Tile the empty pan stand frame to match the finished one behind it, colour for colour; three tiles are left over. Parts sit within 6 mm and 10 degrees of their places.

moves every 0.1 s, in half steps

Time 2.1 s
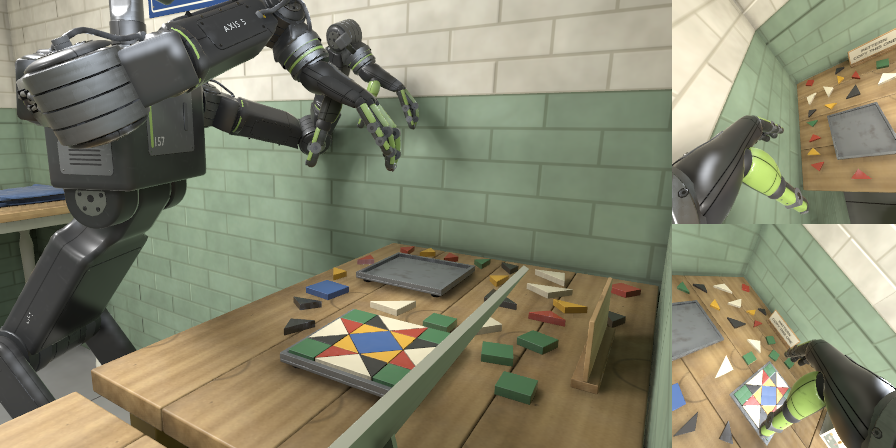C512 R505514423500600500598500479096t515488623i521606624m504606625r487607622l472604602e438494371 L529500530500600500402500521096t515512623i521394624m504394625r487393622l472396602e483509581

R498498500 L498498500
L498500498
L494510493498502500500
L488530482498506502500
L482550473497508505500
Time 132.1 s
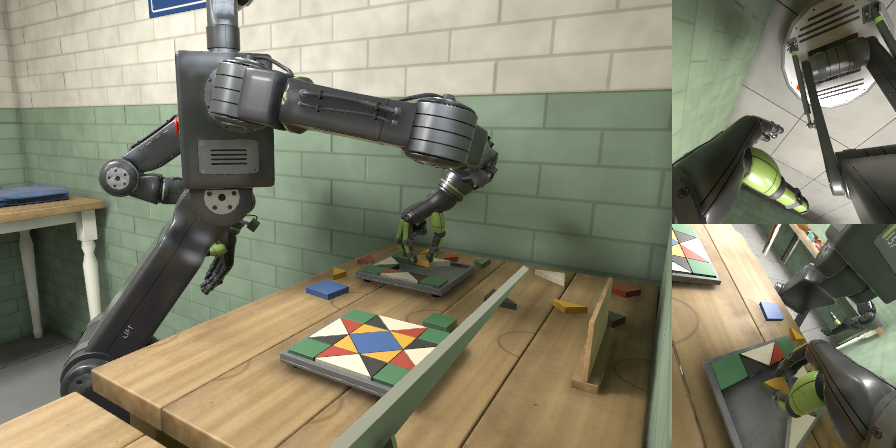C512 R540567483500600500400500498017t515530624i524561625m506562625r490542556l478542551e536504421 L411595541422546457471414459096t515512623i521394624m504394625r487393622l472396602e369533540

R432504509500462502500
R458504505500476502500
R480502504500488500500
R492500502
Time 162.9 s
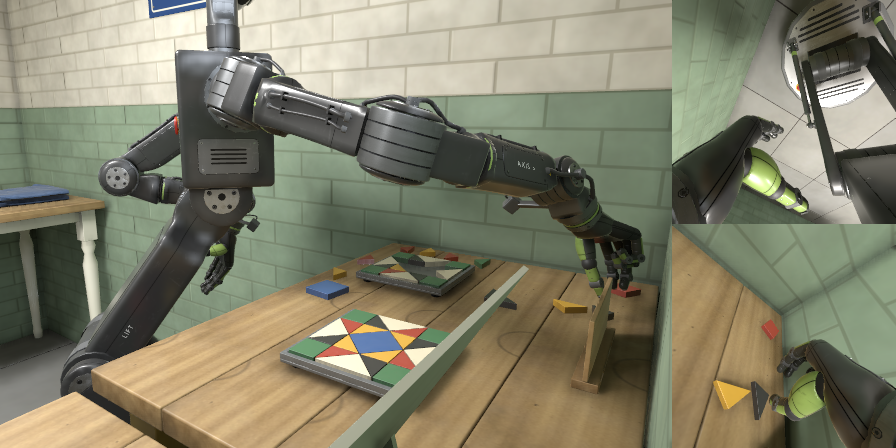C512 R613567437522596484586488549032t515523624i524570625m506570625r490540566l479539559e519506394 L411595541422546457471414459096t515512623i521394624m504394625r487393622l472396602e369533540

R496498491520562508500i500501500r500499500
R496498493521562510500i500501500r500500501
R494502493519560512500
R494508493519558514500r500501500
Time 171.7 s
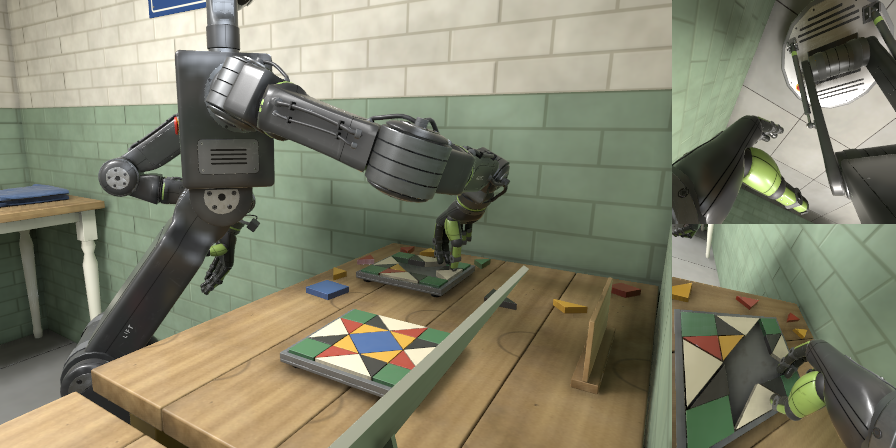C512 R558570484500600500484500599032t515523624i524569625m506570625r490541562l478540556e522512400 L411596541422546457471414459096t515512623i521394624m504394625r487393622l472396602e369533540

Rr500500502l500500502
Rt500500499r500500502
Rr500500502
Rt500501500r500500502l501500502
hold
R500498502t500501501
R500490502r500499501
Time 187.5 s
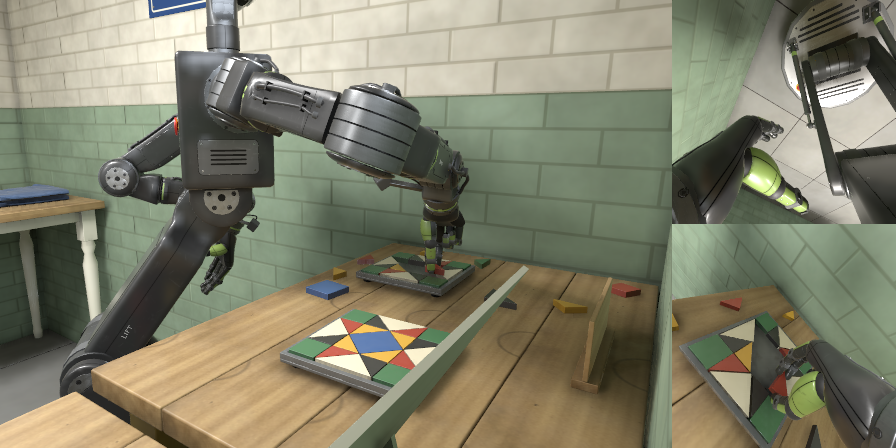C512 R547568475500600500529500596027t515525624i524566625m506567625r490541561l479540556e510503385 L411596541422546457471414459096t515512623i521394624m504394625r487393622l472396602e369533540

hold
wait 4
R502500502500502500500
R505502503500506500500
R503506503
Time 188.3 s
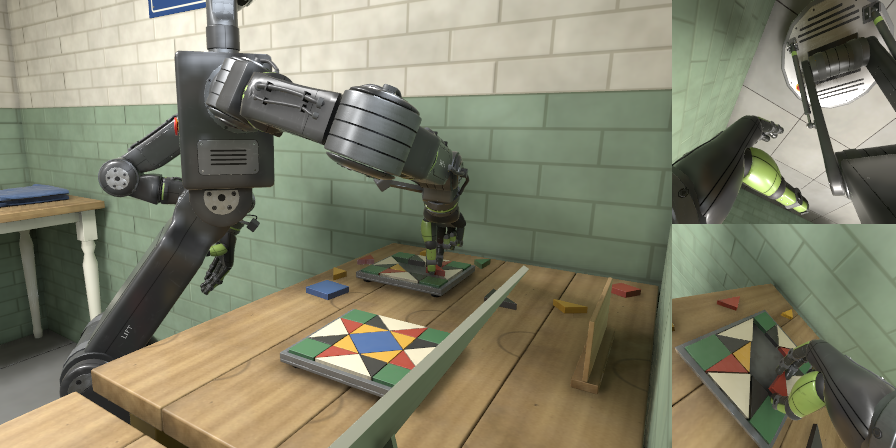C512 R548569475500600500531500595027t515525624i524566625m506567625r490541561l479540556e510503385 L411596541422546457471414459096t515512623i521394624m504394625r487393622l472396602e369533540

R500508502
hold
R502502502
R504500499
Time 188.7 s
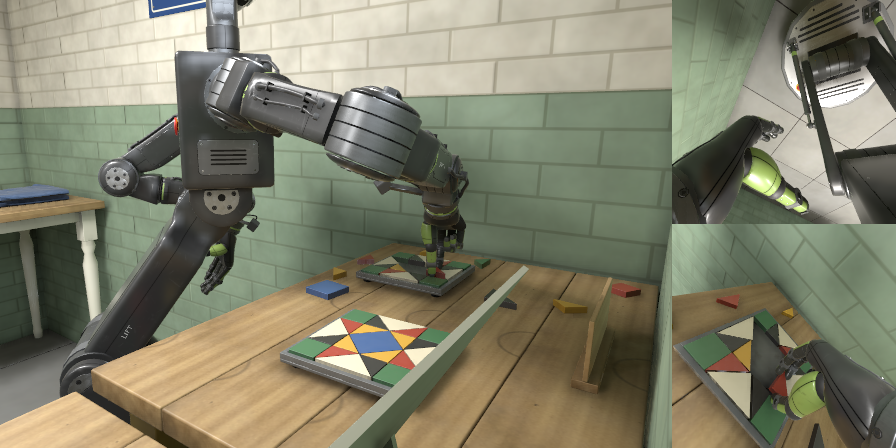C512 R548570475500600500532500595027t515525624i524566625m506567625r490541561l479540556e510504385 L411596541422546457471414459096t515512623i521394624m504394625r487393622l472396602e369533540

R503500495
R505498493
R505498493r500501499l500500499
R503500493t500503499i499500500m500500499r500501500l500500501
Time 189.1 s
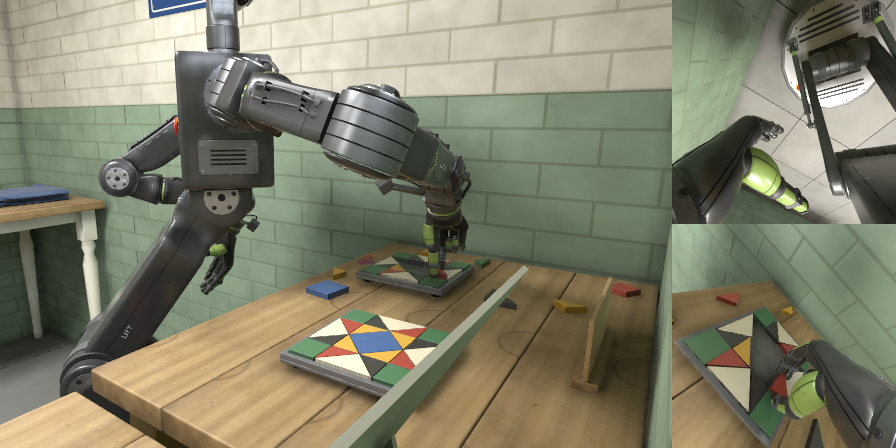C512 R549570473500600500532500595027t515525624i524566625m506567625r490541561l479540555e509503385 L411596541422546457471414459096t515512623i521394624m504394625r487393622l472396602e369533540

R499500496t500499500i499504500m500503500r500500502l500500502
R500500498t500497500i500506500m500505500r499501503
R500498498t500496500i500505500m500505500r500500503l500500502
Ri500504500r500500502l500500502
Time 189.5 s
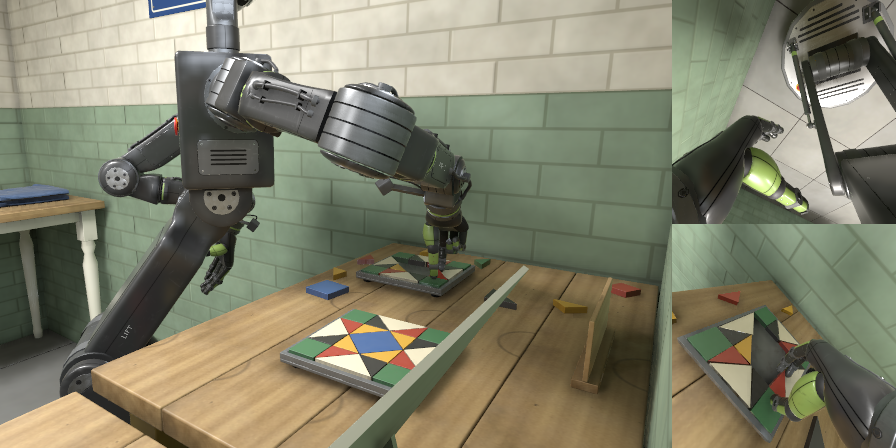C512 R548570472500600500532500595035t515522624i524572625m506572625r490541564l478540558e508503384 L411596541422546457471414459096t515512623i521394624m504394625r487393622l472396602e369533540

Rt500494500i500506500m500506500
Rm500504500r500499501
Rr500499501l501499501
hold
Rr500500501
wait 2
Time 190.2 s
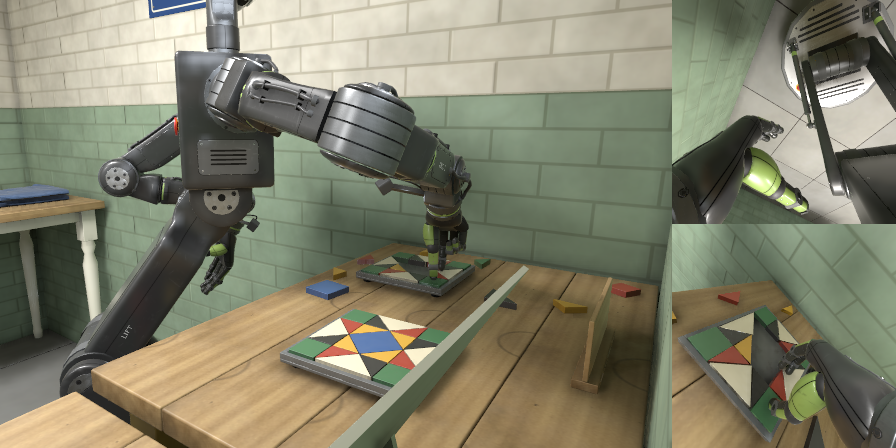C512 R548570472500600500532500595045t515517624i524577625m506576625r490540566l479539560e508503384 L411596541422546457471414459096t515512623i521394624m504394625r487393622l472396602e369533540

hold
R500492502
R502486502500502500500t500503500i500497500m500497500
R510484498500508500500t501504500i500498500m500498500r500500499l500500499
R521488491500516500500t500503500i500497500m500498500r499500500l500500499
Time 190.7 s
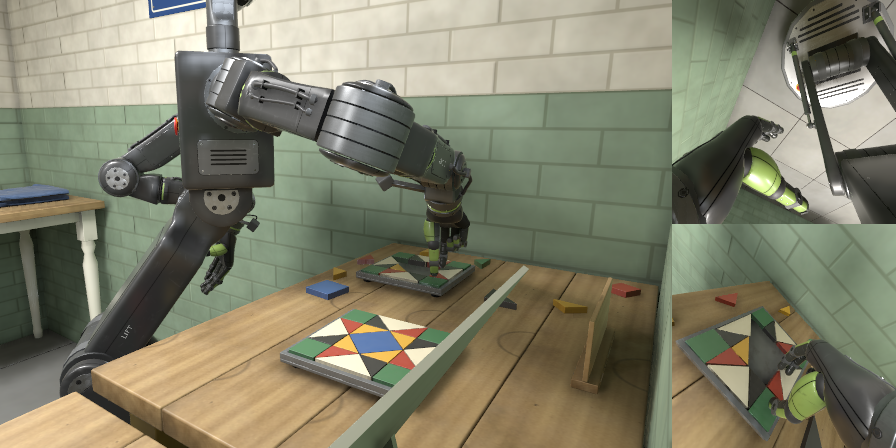C512 R549568471500600500534500594041t515519624i524575625m506575625r490540566l479539560e508502383 L411596541422546457471414459096t515512623i521394624m504394625r487393622l472396602e369533540

R540494479500532500500t500504500m500499500r500500499
R559498469500548500500t500499500i500501500m501500500r500500501l500500501
R566498465500554500500t500504500i500499500m500498500r501500500l501500500
R568498465500556500500t500499500m500500501r500500501l500500501
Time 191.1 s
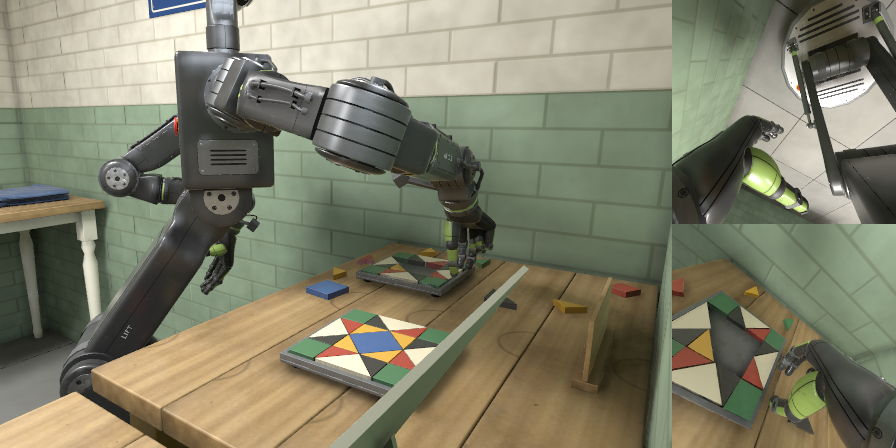C512 R560567465500600501562500578038t515521624i524575625m507574625r490540566l479539560e507502383 L411596541422546457471414459096t515512623i521394624m504394625r487393622l472396602e369533540

R568500465498556500500i500499500m499500500
R568500465498556500500m500501500e515502511
R570498464500558498500
R570498464500558498500
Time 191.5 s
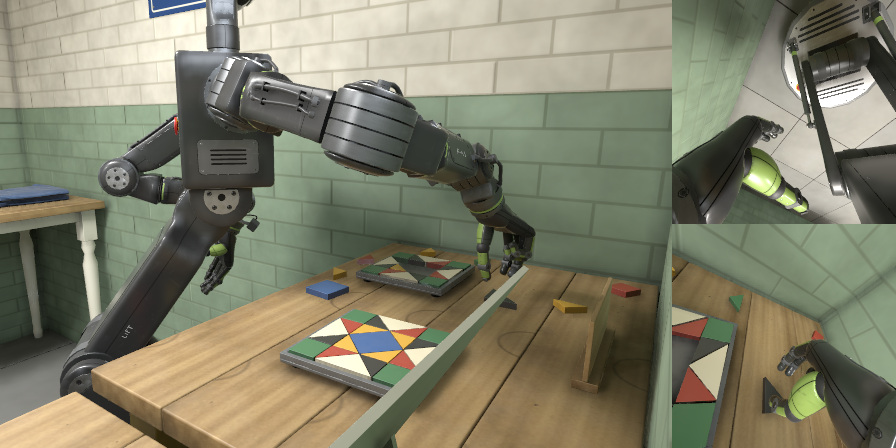C512 R576567456500600500590500545038t515520624i524573625m506574625r490540566l478539560e509503385 L411595541422546457471414459096t515512623i521394624m504394625r487393622l472396602e369533540

R568498465500556500500
R568500465500556500500
R568504465500558500500
R566508465498556500500
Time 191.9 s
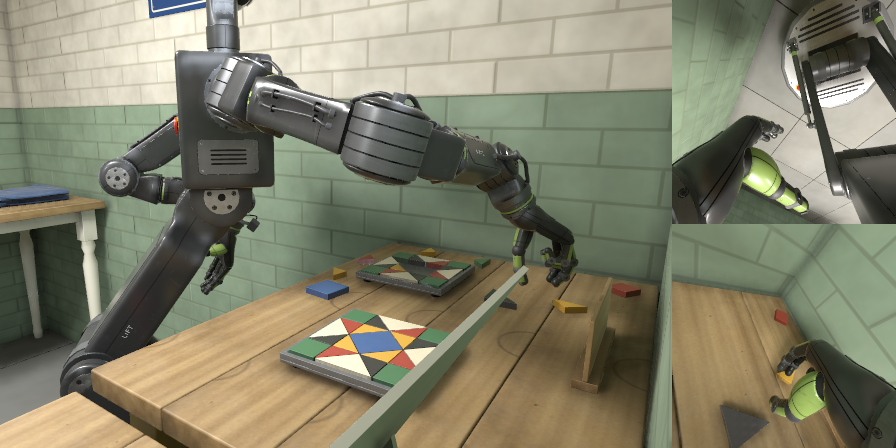C512 R591568448500600501600500502039t515520624i524573625m506574625r490540566l478539560e515506390 L411596541422546457471414459096t515512623i521394624m504394625r487393622l472396602e369533540

R555508472498546498500
R541506481498534498500
R524504489498520500500
R513502495500510500500
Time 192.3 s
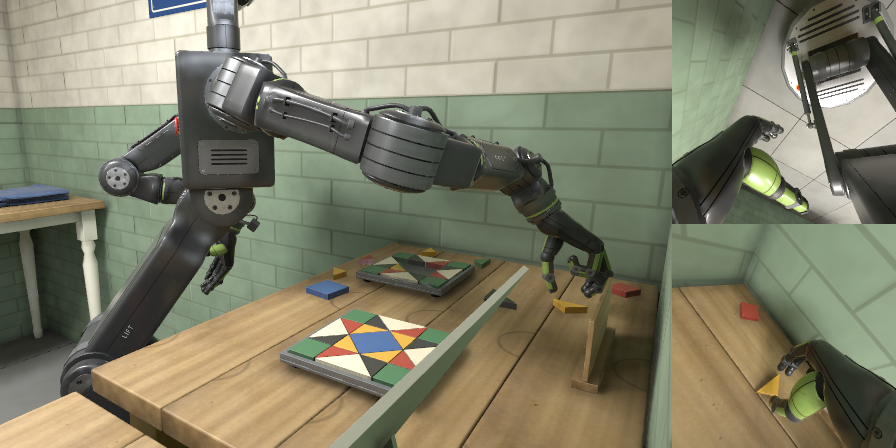C512 R600569443500600500597500476039t515520624i524574625m506574625r490540566l478539560e520509396 L412595541422546457471414459096t515512623i521394624m504394625r487393622l472396602e369533540

hold
hold
hold
hold
hold
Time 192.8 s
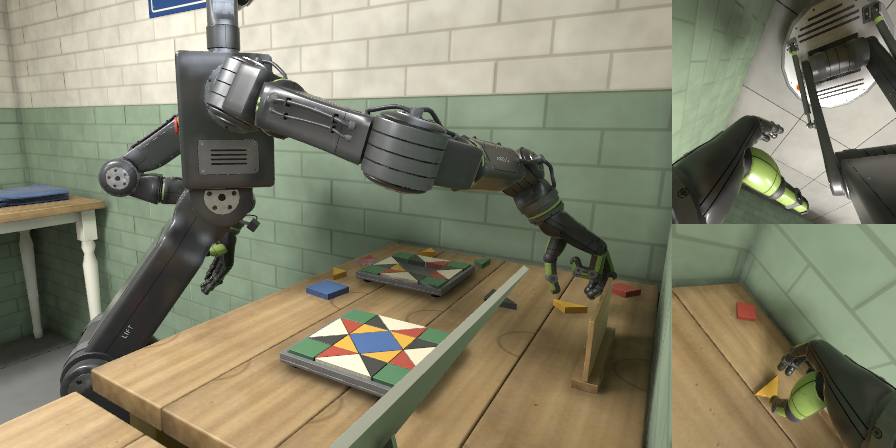C512 R601570442500600500596500474039t515520624i524574625m506574625r490540566l478539560e520509397 L411595541422546457471414459096t515512623i521394624m504394625r487393622l472396602e369533540

R500510502e502496502
R500522502
R498524502
R498524502
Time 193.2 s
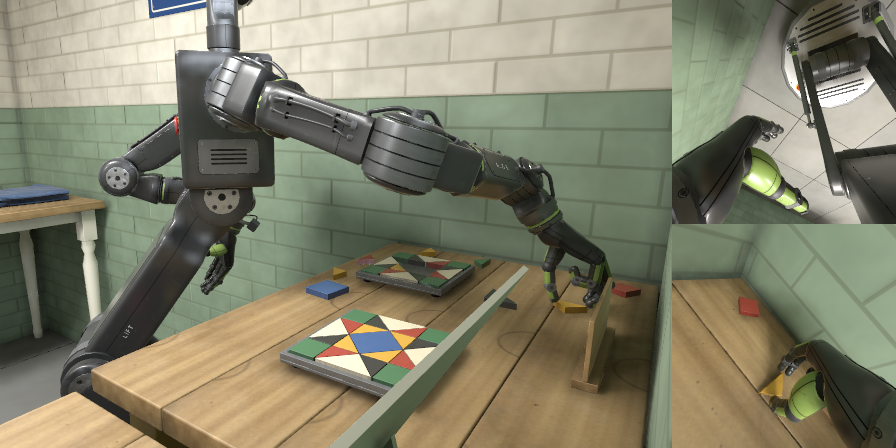C512 R601574442500600500597500474039t515520624i524574625m506574625r490540566l478539560e521510397 L411596541422546457471414459096t515512623i521394624m504394625r487393622l472396602e369533540

R500516500
R500508500t500505500i500495500m500494500
Rt500503500i500496500m500496500
Rt500504500i499499500m500498500r500500498l501500498
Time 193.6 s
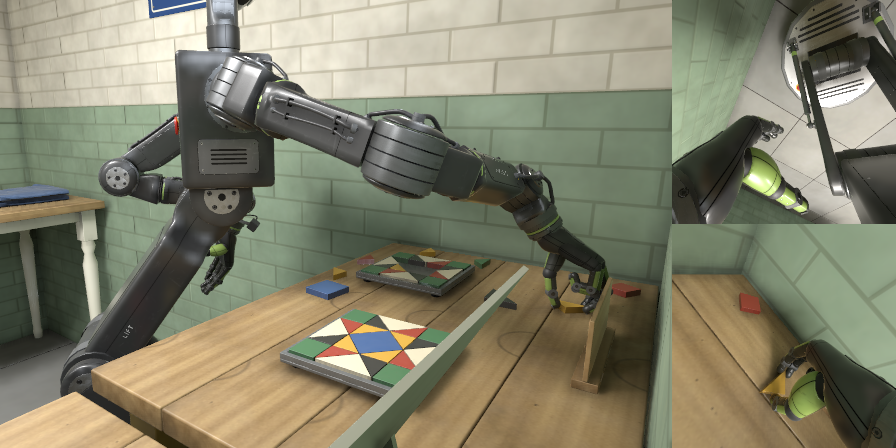C512 R601576442500600500596500474032t515523624i524570625m506570625r490540566l478539560e521511398 L411595541422546457471414459096t515512623i521394624m504394625r487393622l472396602e369533540

Rt500503500i500497500m500495500r500500499l501500500
Rt500504500i500496500
Rt500499500m500495500r500500501
Ri500495500m500495500
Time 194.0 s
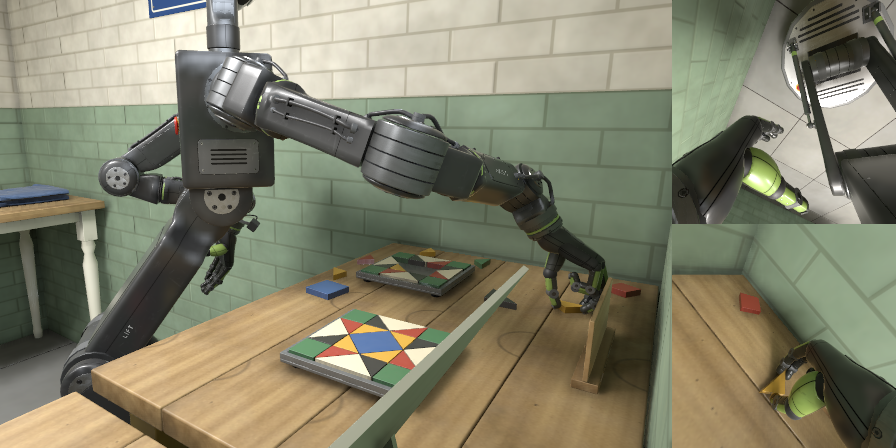C512 R601576442500600500596500474029t515523624i524568625m506566626r490540566l479539560e521511398 L411595541422546457471414459096t515512623i521394624m504394625r487393622l472396602e369533540

Ri500495500
Rt500501500i500497500m500499499
Rt500506499i499499499m500498498r500500499l500500499
Rr500500497l500500498
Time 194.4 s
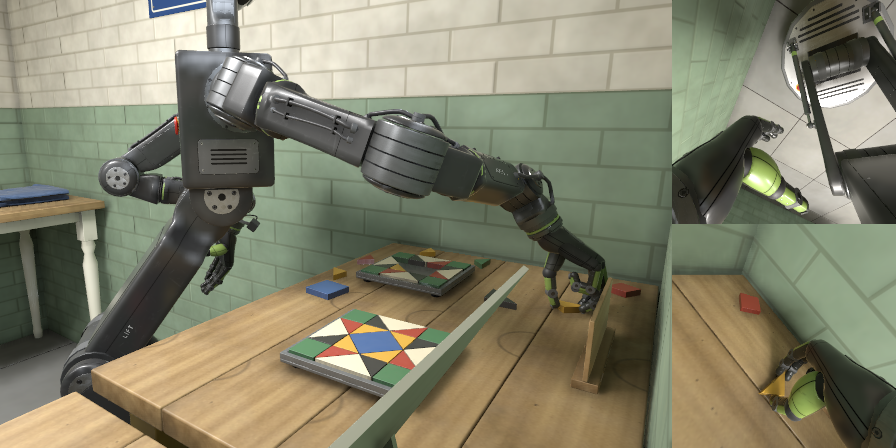C512 R601576442500600500596500474027t515523624i524566625m506564625r490540566l479539559e521511398 L411595541422546457471414459096t515512623i521394624m504394625r487393622l472396602e369533540

R500492502t501507499i499499499m500497499l500500497
R499482504r500500497
R497472505r500500497l500500498
R491468506500498500500r500501498l500501498
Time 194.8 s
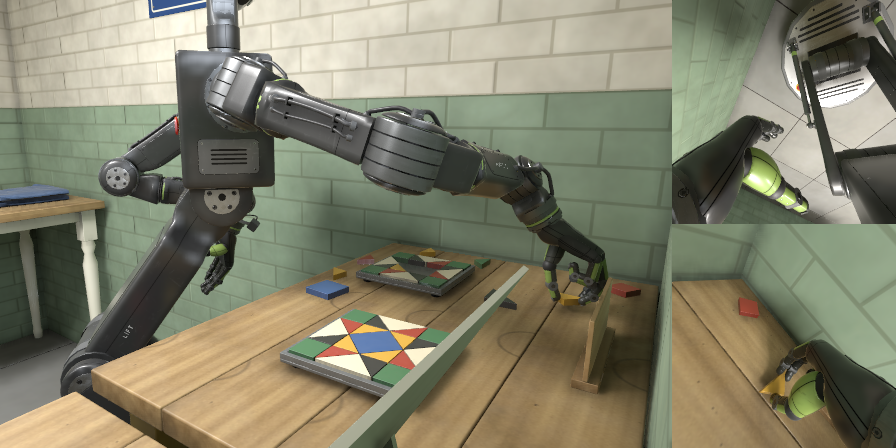C512 R600573442500600500596500474027t515524624i524567625m506564625r490540562l479539557e521510397 L411595541422546457471414459096t515512623i521394624m504394625r487393622l472396602e369533540

R484464510500492500500
R473464518500486500500
R446478536498474500500
R418492555498462500500
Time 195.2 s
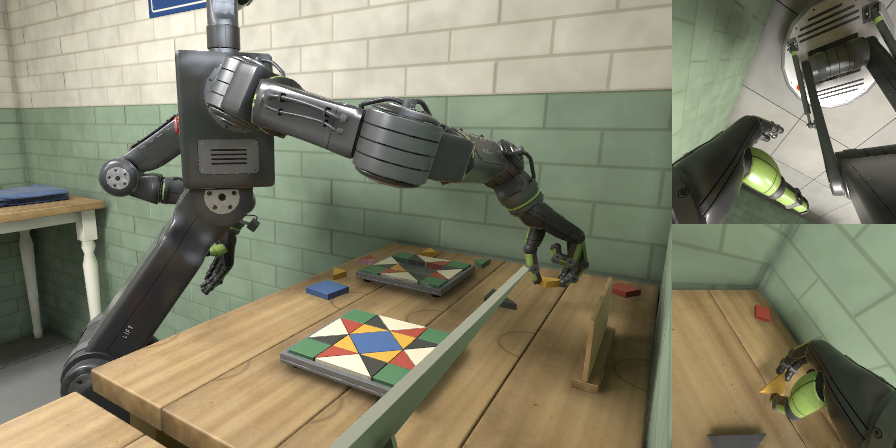C512 R591566448500600500599500489026t515524624i524567625m506564625r490541561l479540555e518507393 L411595541422546457471414459096t515512623i521394624m504394625r487393622l472396602e369533540

R403500562500456500500
R397500563500452502500
R398500565500452502500e482488481
R398500565500452502500
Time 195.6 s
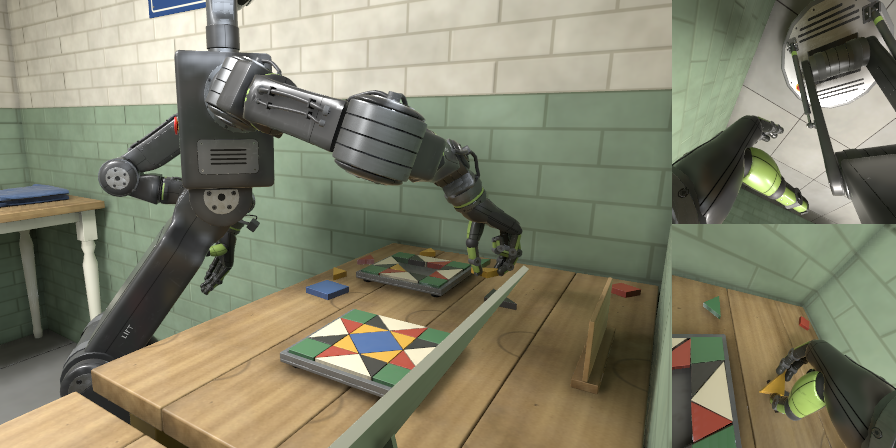C512 R568566462501600500597500525026t516524624i524567625m506564625r490541561l479540555e512505387 L411596541422546457471414459096t515512623i521394624m504394625r487393622l472396602e369533540

R398504567500452502500
R401508564500454500500
R419508552500460500500
R439506540500470502500
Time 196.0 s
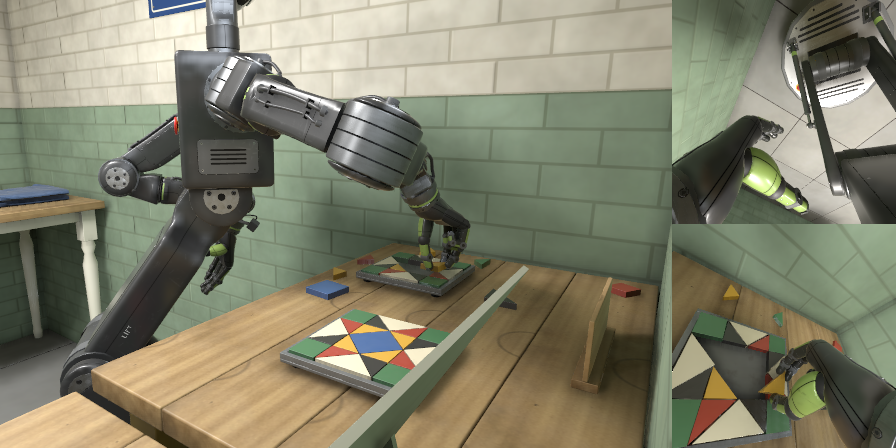C512 R549568474501600500584499554026t516524624i524567625m506564625r490541561l479540555e511506387 L411596541422546457471414459096t515512623i521394624m504394625r487393622l472396602e369533540

R463504527500482502500
R483502514500490502500
R495502507
hold
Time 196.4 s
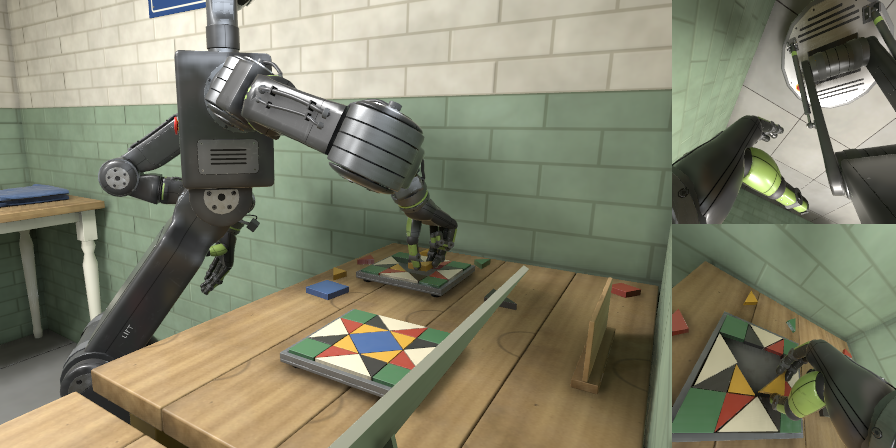C512 R545568477500600500580500560026t516524624i524567625m506564625r490541561l479540555e511507387 L411596541422546457471414459096t515512623i521394624m504394625r487393622l472396602e369533540

hold
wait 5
R502500502
R504502501
R502506502500498500500
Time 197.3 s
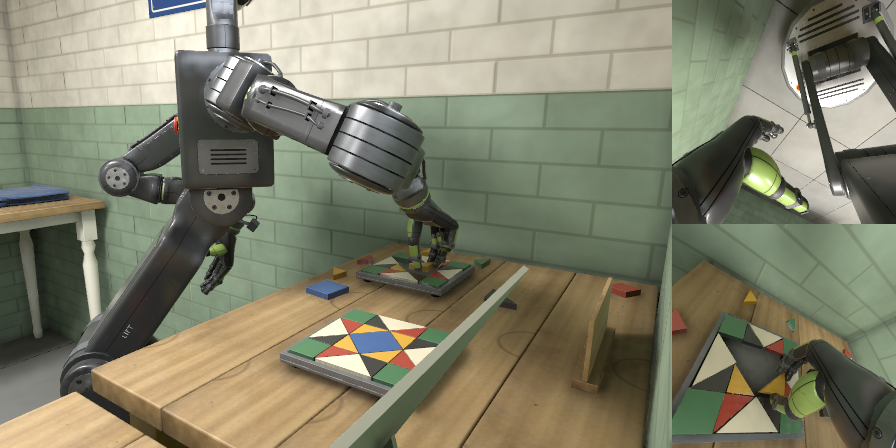C512 R545569477500600500580500560026t516524624i524567625m506564625r490541561l479540555e511508387 L411596541422546457471414459096t515512623i521394624m504394625r487393622l472396602e369533540

R500510502
hold
hold
R502500500
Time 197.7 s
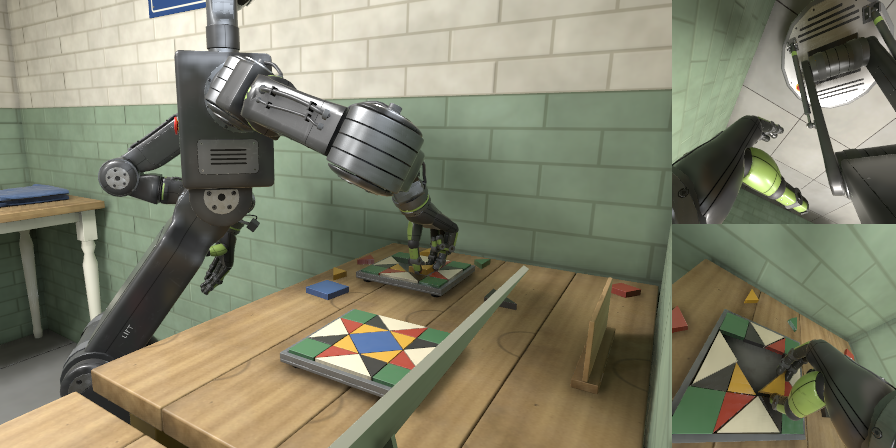C512 R545570477500600500580500561026t516524624i524567625m506564625r490541561l479540555e511508387 L411596541422546457471414459096t515512623i521394624m504394625r487393622l472396602e369533540

R501500496
R501498494
R501498494m500498500r500500499
Rt500503500i500499500m500501500r500500501l500500501
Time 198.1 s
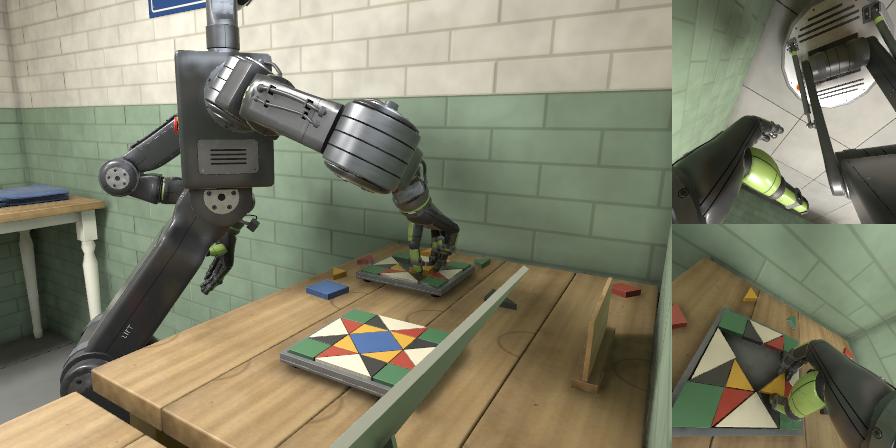C512 R545570475500600500580500561027t516524624i524567625m506564625r490541561l479540555e510507386 L411596541422546457471414459096t515512623i521394624m504394625r487393622l472396602e369533540

R498500498t499500500i500503500m500505500r500500502l500500502
Rt499498500i500505500m500508500r499501504
R498500500t499497500i500505500m500507500l500500502
Rt500497500m500505500r500500502l500500502
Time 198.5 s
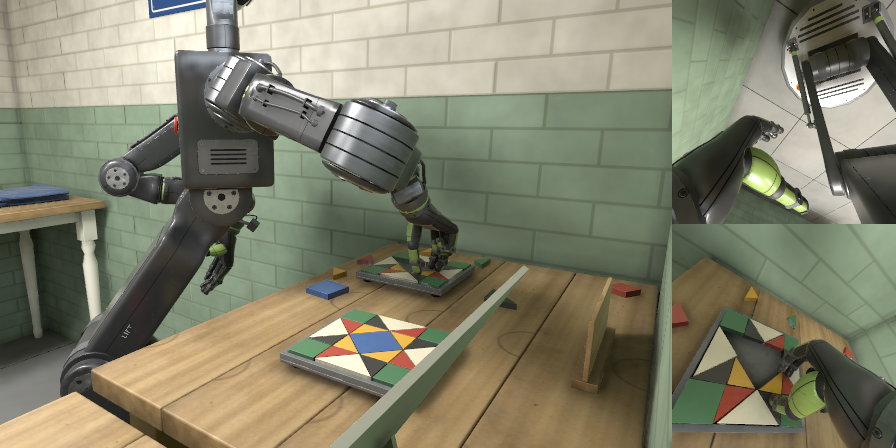C512 R544570475500600500580500561035t515522624i524572625m506572625r490542565l478540558e509507386 L411596541422546457471414459096t515512623i521394624m504394625r487393622l472396602e369533540

R500498500t500495500i500505500m500505500
Rt500494500m500505500r500499501
Rt500496500r500499501l501499501
hold
hold
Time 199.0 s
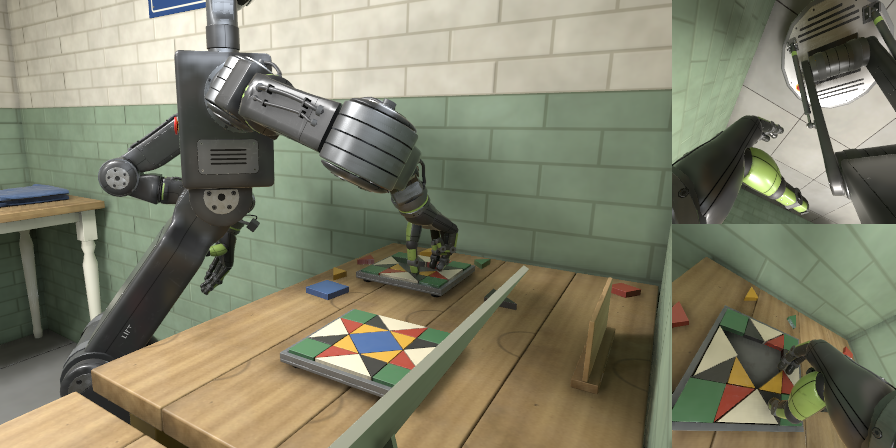C512 R544570474500600500580500561045t515517624i524576625m506577625r490540566l479539560e509507385 L411596541422546457471414459096t515512623i521394624m504394625r487393622l472396602e369533540

hold
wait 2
R500486502
R500476502
R500482502
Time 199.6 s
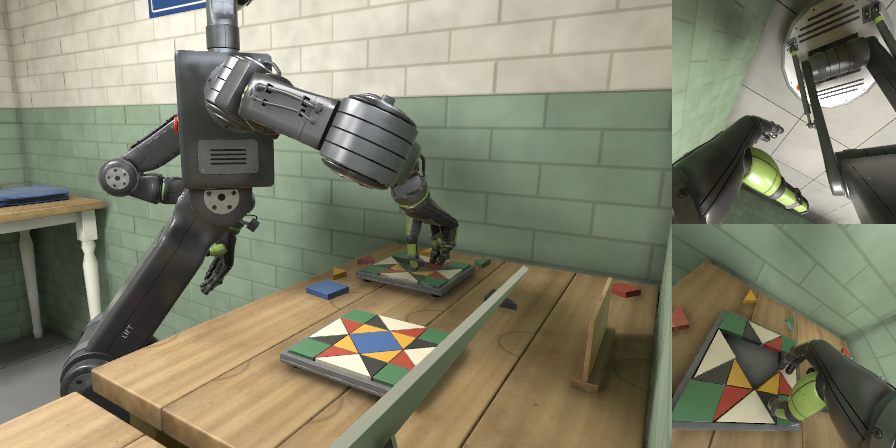C512 R544567474500600500580500561045t515517624i524576625m506577625r490540566l479539560e509506385 L411596541422546457471414459096t515512623i521394624m504394625r487393622l472396602e369533540

hold
hold
hold
B497502498
B488508493
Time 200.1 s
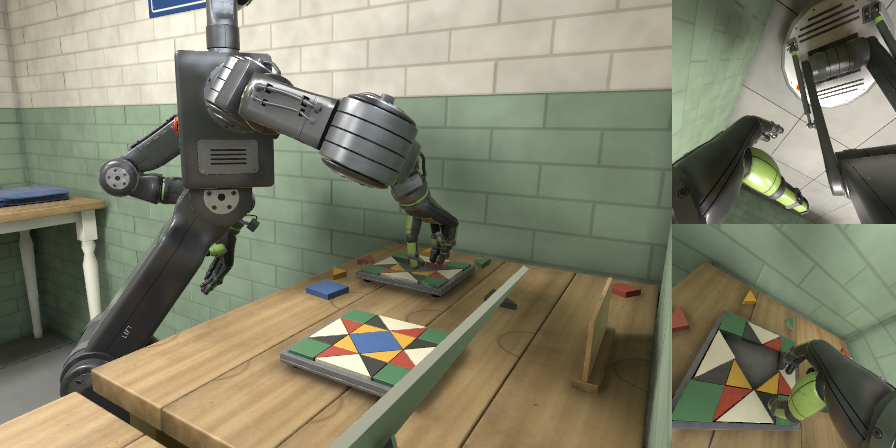C512 R544567474500600500580500560045t515517624i524576625m506577625r490540566l479539560e508506385 L411595541422546458471414459096t515512623i521394624m504394625r487393622l472396602e369533540

B477516486
B466523480
R489492506 B458529475
B454533473
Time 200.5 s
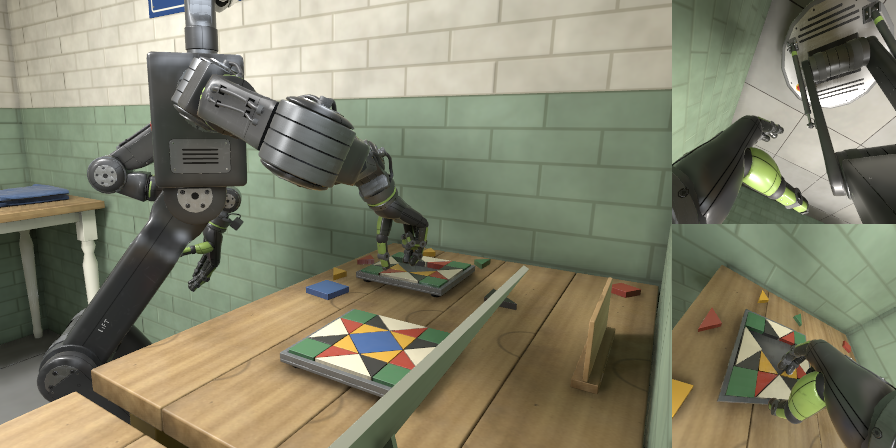C512 R527567474500600500583500556045t515517624i524576625m506577625r490540566l479539560e486506387 L398596549420546462469414460096t515512623i521394624m504394625r487393622l472396602e356533550

B453533472
B456530473
B463526477
B472520483
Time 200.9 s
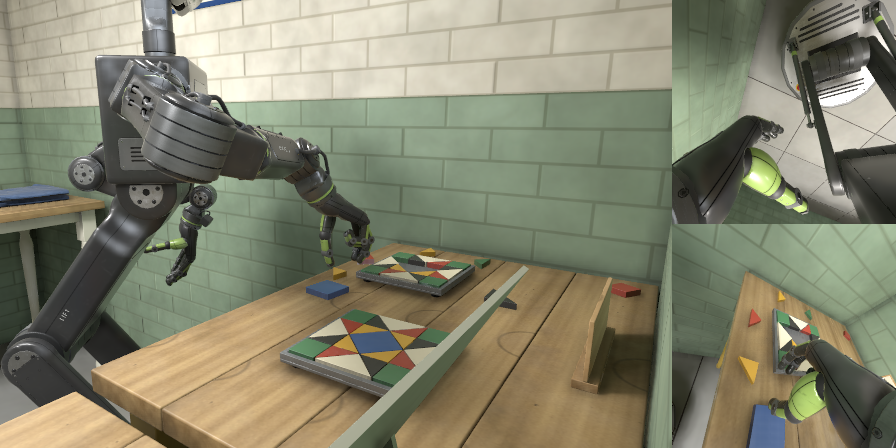C512 R504566476501600500587499550045t515517624i524576625m506577625r490540566l479539560e455506392 L381596559418547468466414463096t515512623i521394624m504394625r487393622l472396602e338533565

B483512490
hold
hold
hold
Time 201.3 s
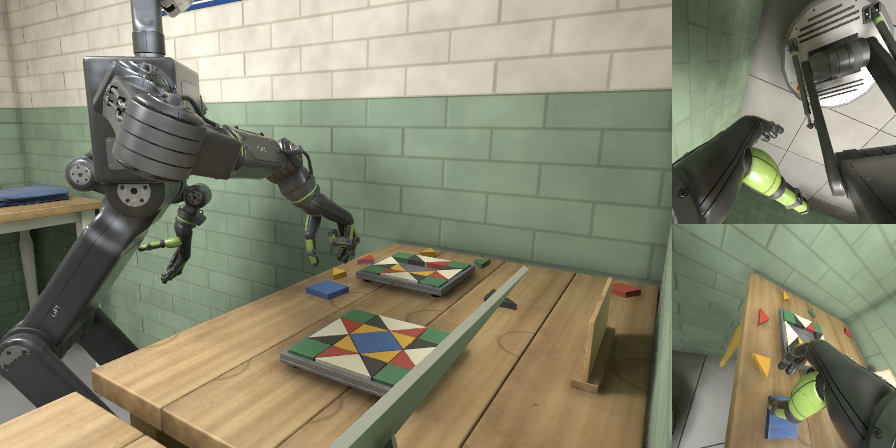C512 R497567477500600500588500547045t515517624i524576625m506577625r490540566l479539560e448506394 L376596563417546470465414464096t515512623i521394624m504394625r487393622l472396602e335534569

hold
hold
hold
hold
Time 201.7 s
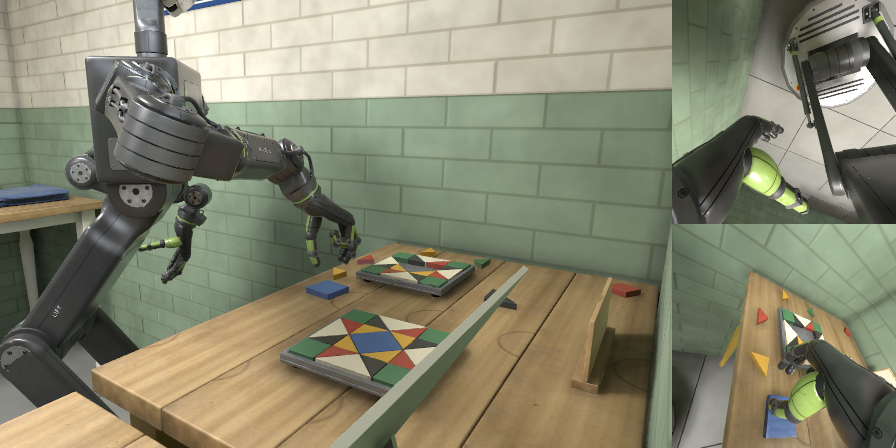C512 R497566476500600500588500547045t515517624i524576625m506577625r490540566l479539560e448506394 L376596563417547470465414464096t515512623i521394624m504394625r487393622l472396602e335533568

hold
hold
R506500507500506500500t500506500i500495500m500495500
R507498513500514500500
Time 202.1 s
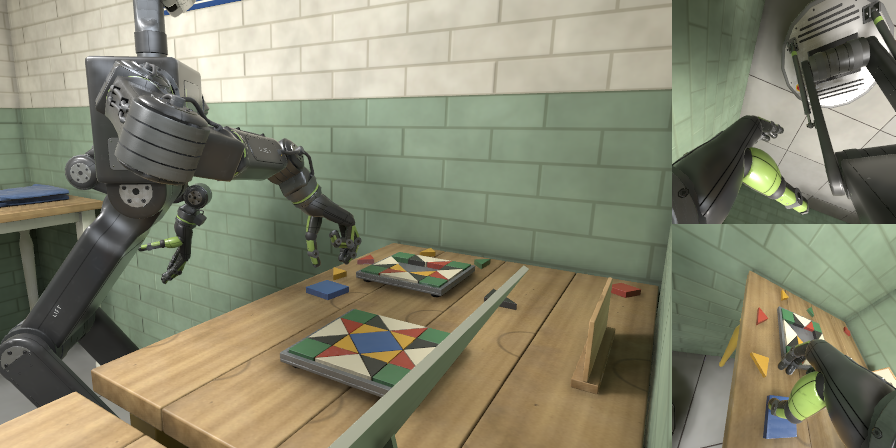C512 R498567477500600500589500546043t515518624i524575625m506576625r490540566l479539560e449506394 L376595563417546470465414464096t515512623i521394624m504394625r487393622l472396602e335533568

R509498525500524500500i500495500m500495500
R515500533500536500500t500503500i500499500m500499500
R518506537500542500500t501507499i499497500m500497499r500500498l500500498
R518510537498542500500t500502500i500499500m500499500r500500499l500500499
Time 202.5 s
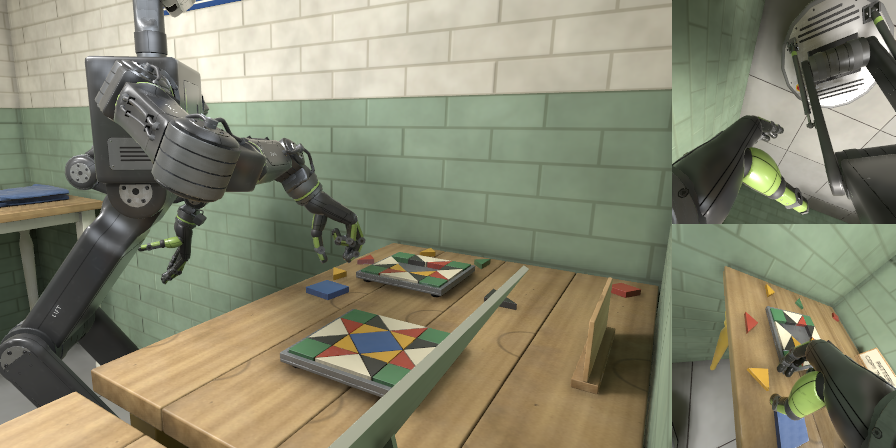C512 R500567482500600501597500526033t515523624i524571625m506572625r490540566l479539560e458513402 L376596563417547470465414464096t515512623i521394624m504394625r487393622l472396602e335533568

R515510532498534500500t500499500r500500501l500500501
R511506524500526500500i500501500r500500501l500500501
R507504513500516500500
R503504505498508500500
